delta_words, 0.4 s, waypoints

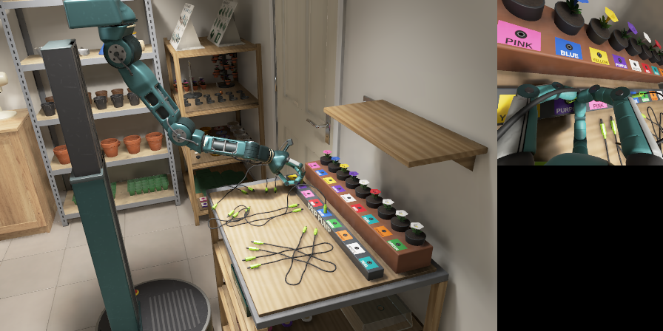R 174 728 1403, 80 56 -20, -19 -7 -98, 2, tips 0 -15 137, 3 2 136, -8 5 135. Base. Camera 808, -2 43 90, 100 5 0

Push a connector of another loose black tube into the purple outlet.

R left 4 down 9 tipleft 1 close 2t500510494i489494491m508496494 B500500500
